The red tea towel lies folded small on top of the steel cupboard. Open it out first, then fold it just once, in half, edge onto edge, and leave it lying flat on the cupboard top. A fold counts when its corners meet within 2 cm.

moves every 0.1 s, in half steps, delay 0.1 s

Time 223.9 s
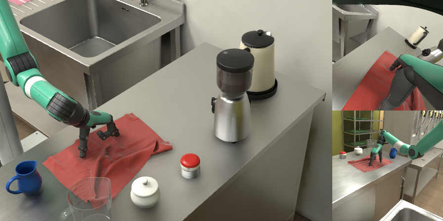C538 R433777566500600500572500570088t522483650i521630652m509554592

R505498509t499506502i500498501
R502492504t499507503i500498501
R502482501
R500472500
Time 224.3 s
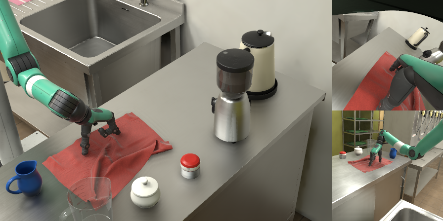C538 R434776568500600499572500570083t521487652i521627654m509554592

R500466500
R500466500
R500468500i500501500
R500480500
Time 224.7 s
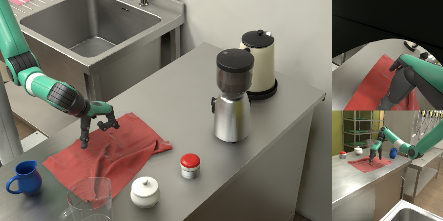C538 R434768568500600499571501570082t522488652i521627654m509554592

hold
hold
hold
R513496493501514498500t500508501i500494501
R527494486501528498500t500513501i500489501
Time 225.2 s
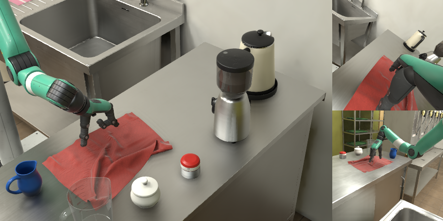C538 R434767568500600499573500569081t522488653i522626654m509554592

R527494486500534500500t500513500i500488500
R523494487500534500500t500510500
R522494489500534500500t500510500i500494499
R519494489498534499500t500513500i500490500
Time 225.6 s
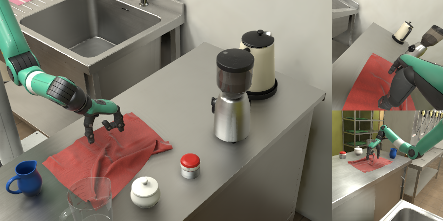C538 R440765564500600500588500548059t522504653i522612655m509554592

R519494489498534499500t500511500i500488500
R519496489498534499500t500510500i500489500
R517498491498534499500t500509500i500489500
R515498491500534500500t500509500i501488500
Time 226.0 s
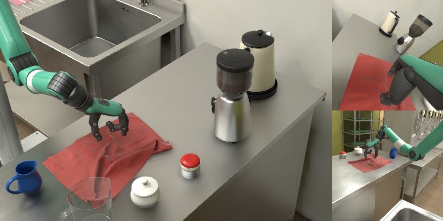C538 R444764562500600500597500523039t522517654i522599655m509554592

R516498492500532500500t500509500i501490500
R517498491498532499500t499508500
R517500491498534499500t500502499i500495499
R516500490498534499500t501511497i502486497m500500497
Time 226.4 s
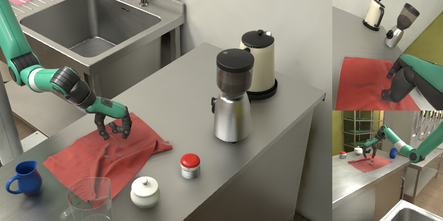C538 R448764560500600500600500497023t521527654i523587655m509554592

R516500492500534500500t500499500i499500500m500500501
R516500492500534500500t500506499i500496499m500500499
R516500492498532499500t499497501i498507501m500500502
R517502491498532499500
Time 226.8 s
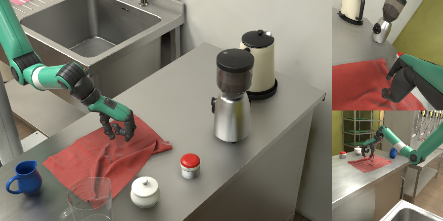C538 R452764558500600500596500471016t522532652i523582654m509554592

R517502491498534499500i499505501
R517502491500534500500
R519504489500534500500
R519504489498534499500
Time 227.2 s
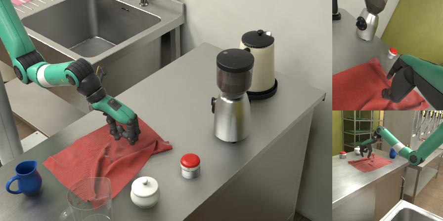C538 R456765556500600501585500447020t521530653i522587655m509554593

R520504491497534500500
R522506489499532502500
R527506486500532500500
R526506487498528499500
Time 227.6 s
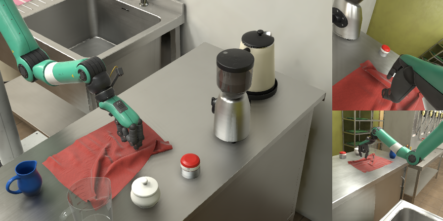C538 R460766553500600500568500427021t521530653i522587655m509554593

R516504492498516499500
hold
hold
R499500502499500502500
